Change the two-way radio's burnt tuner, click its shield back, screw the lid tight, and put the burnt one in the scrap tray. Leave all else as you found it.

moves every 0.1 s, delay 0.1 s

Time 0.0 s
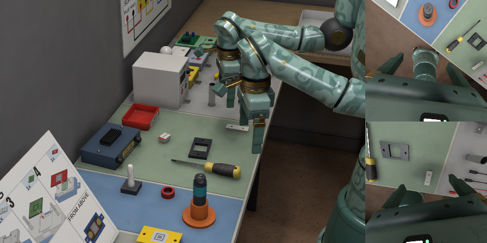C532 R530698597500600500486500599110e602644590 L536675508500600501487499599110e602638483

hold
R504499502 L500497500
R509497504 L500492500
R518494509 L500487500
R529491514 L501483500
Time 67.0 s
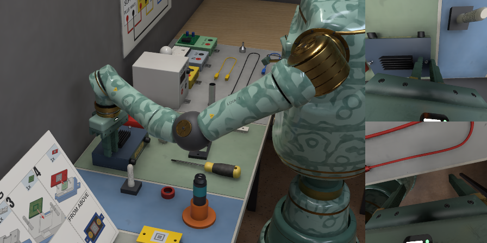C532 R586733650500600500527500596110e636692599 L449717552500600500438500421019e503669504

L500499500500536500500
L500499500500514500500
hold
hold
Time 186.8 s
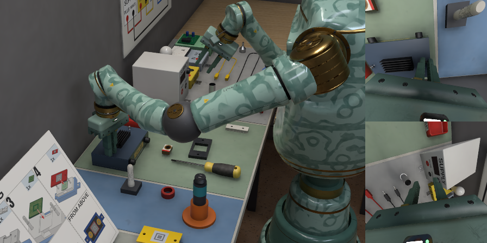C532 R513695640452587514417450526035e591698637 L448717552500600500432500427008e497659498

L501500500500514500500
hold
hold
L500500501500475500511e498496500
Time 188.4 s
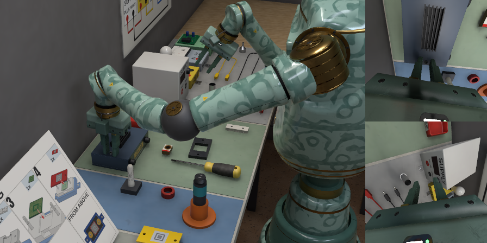C532 R513695640452587514417450526035e591698637 L448718552500600500596500471019e497657497

L500499500501438500500e498495498
L500499500501439500500
L500499499500439500500
L501500499500438500500
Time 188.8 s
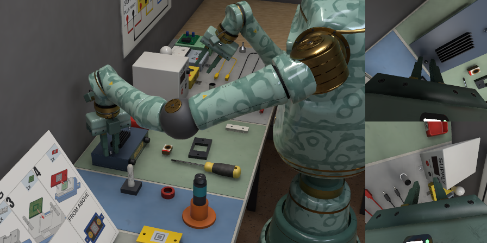C532 R513695640452587514417450526035e591698637 L448717552500600500583500556019e496656497

L501500500500438500500
L500499500501438500500
L500499500501438501500
L500499499500438501500
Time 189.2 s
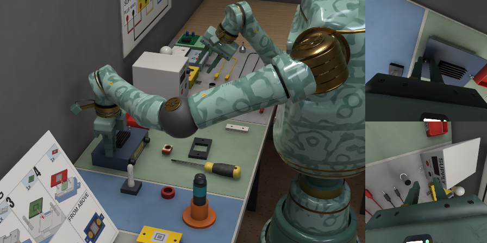C532 R513695640452587514417450526035e591698637 L448717552500600500508500600019e496655497

L501500500500438500500
L501499500501438500500
L500499500501447500481
L500499500500488500500
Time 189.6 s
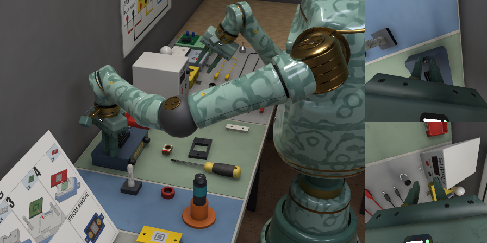C532 R513695640452587514417450526035e591698637 L448717552500600500435500576019e495655497

L501500500500533500500
L501500500500557500500
L501500500500562500500
L500500500499562500500
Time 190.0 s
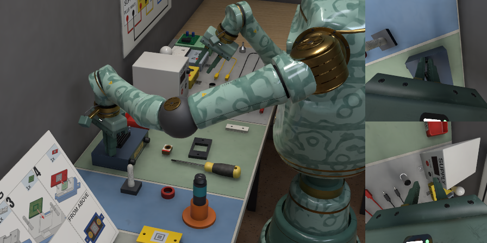C532 R513695640452587514417450526035e591698637 L448717552500600500445500583008e496655496

L500500500499562500500
L500500500499562500500
L500500500500562500500e499499501
L500500501500561499500
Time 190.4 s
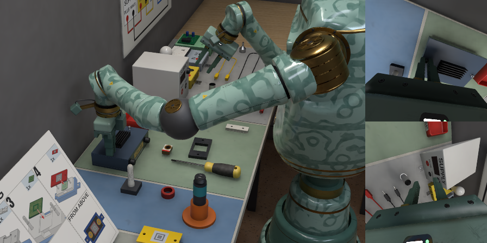C532 R513695640452587514417450526035e591698637 L448717552499600500531500595008e496656497

L501500501499561500500
L501500501499562500500
L501500501500562500500
L501500501500562499500
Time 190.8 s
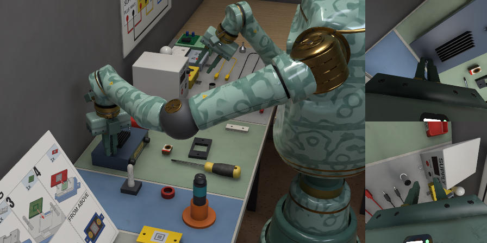C532 R513695640452587514417450526035e591698637 L448717552500600500593500536008e496656497

L501500501500562499500
L501500501500562500500
L501500501500562500500
L501500501500562500500
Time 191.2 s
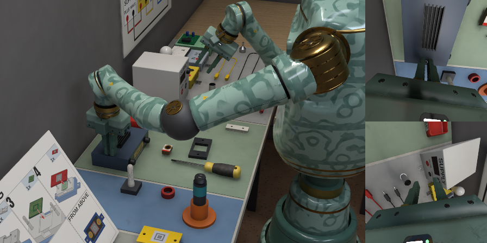C532 R513695640452587514417450526035e591698637 L448717552500600500586500450008e497657497

L501500501500562500500
L501500501500562500500
L501500501500562500500
L501500500499562499500
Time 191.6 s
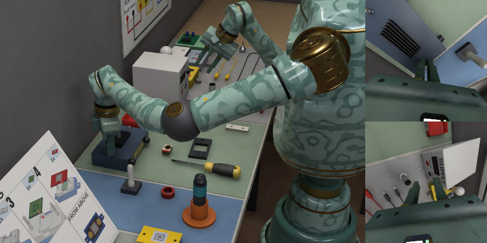C532 R513695640452587514417450526035e591698637 L448717552500600500514500401008e497658497

L501500500499562499500
L501500500500562500500
L501500500500554500511
L501500500500512500500
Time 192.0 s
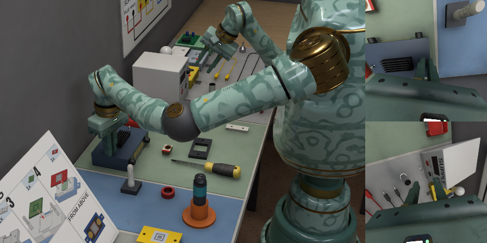C532 R513695640452587514417450526035e591698637 L448717552500600500432500427008e497659498

L501500500500467500500
L500499500501443500500
L500499500501438500500e497496499
L500499500500438500500
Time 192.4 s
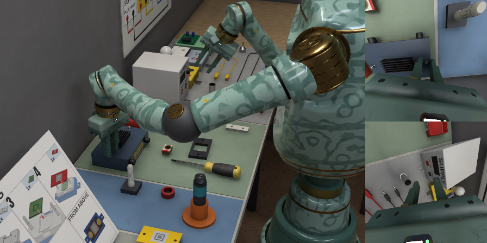C532 R513695640452587514417450526035e591698637 L449717552500600500450500413019e498659498

L500499500500438500500
L501500500500438500500
L501500499500438500500
L500500500500438500500
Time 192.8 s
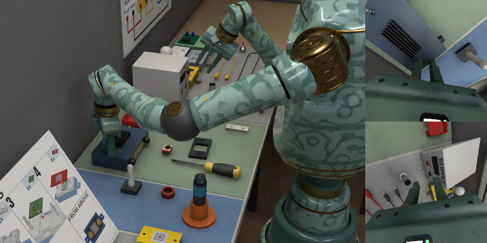C532 R513695640452587514417450526035e591698637 L448717552500600500537500407019e497658497

L500499500500438501500
L500499500500438501500
L500499500501438500500
L500499500501438500500
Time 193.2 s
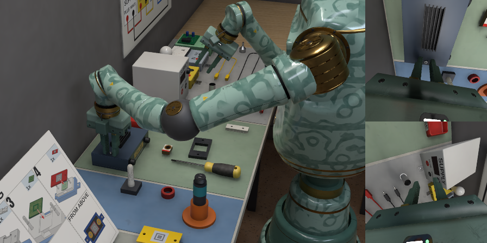C532 R513695640452587514417450526035e591698637 L448717552499600500596500471019e497657497

L501499500500438500500
L501499500500439500500e498495499
L500500500500439500500
L500500499500438500500
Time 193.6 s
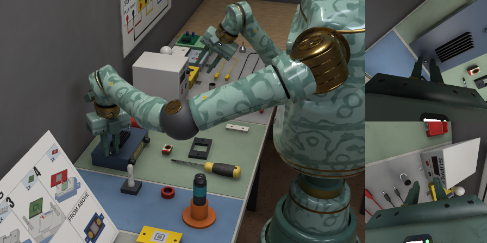C532 R513695640452587514417450526035e591698637 L449717552500600500582500557019e496656497

L501500500501438500500
L501499500501438501500
L500499500500438500500
L500499499500438500500
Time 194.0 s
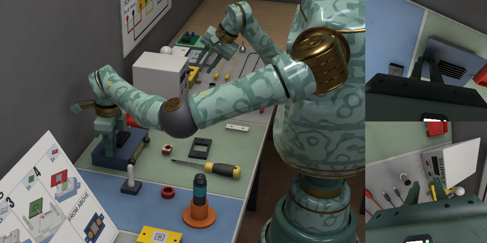C532 R513695640452587514417450526035e591698637 L449717552500600500507500600019e496655497

L500499500500438500500
L501499500501438501500
L501499500501443501500
L500500500500463500500
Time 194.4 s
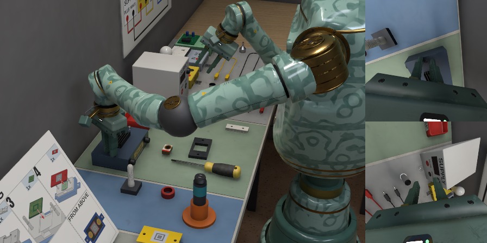C532 R513695640452587514417450526035e591698637 L448717552500600500427500568019e495654497

L500500500
L501500500500498500500
hold
hold
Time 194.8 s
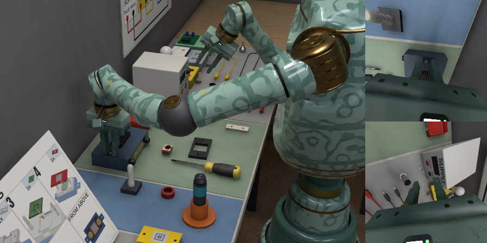C532 R513695640452587514417450526035e591698637 L448717552500600500409500540019e495654497

L500499500500525500481
L500500500500550500500
L500500500500561500500
L500500500500561500500
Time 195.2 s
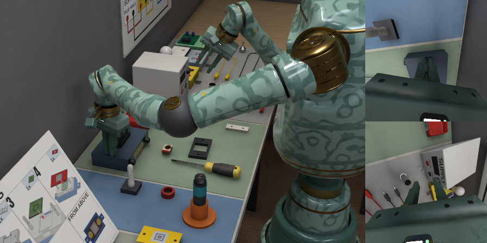C532 R513695640452587514417450526035e591698637 L448717552500600500428500569008e496655496

L500500500499562500500
L500500500499562500500
L500500500499562500500
L500500501500562500500
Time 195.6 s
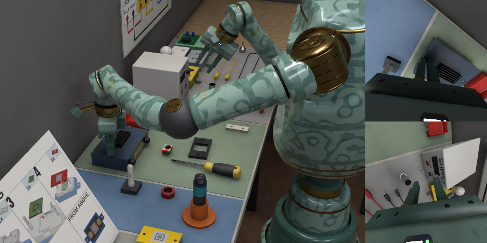C532 R513695640452587514417450526035e591698637 L449717552500600500508500600007e496656497

L500500501500562500500
L500500501499562500500
L500500501499562500500
L500500501499562500500
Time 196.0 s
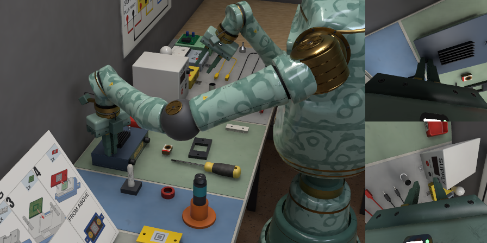C532 R513695640452587514417450526035e591698637 L448717551500600500583500556007e497657497

L500500501500562500500
L500500501500561500500e499499500
L501500501500561500500
L501500501500562500500
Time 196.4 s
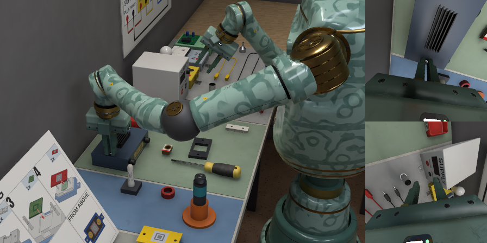C532 R513695640452587514417450526035e591698637 L448717551500600500595500470007e497657497

L501500501500562499500
L501500501500562499500
L501500501500562500500
L501500501500562500500
